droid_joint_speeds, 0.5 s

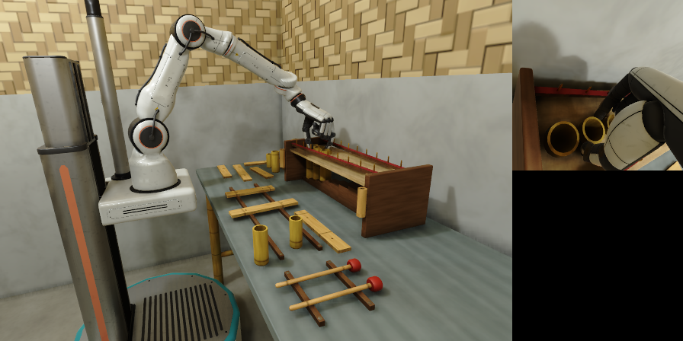R joints -10 22 98 -56 49 64, 715 22 171, 1 0 -100, 77 -64 1, 27, tips 21 34 176, 21 100 178, 9 63 90, -14 59 80, -31 59 73. Torso joints 417. Base. Camera 111 -1031 434, 28 91 -29, 95 -31 -4

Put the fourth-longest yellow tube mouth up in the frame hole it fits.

[0.00, 0.00, 0.00, 0.00, 0.00, 0.00, 0.75, 0.000, -0.008, 0.000, 0.000, 0.008, 0.000, 0.000, -0.004, 0.027, 0.001, -0.004, 0.017, 0.001, -0.006, 0.018, 0.000, 0.000, 0.000, 0.000]
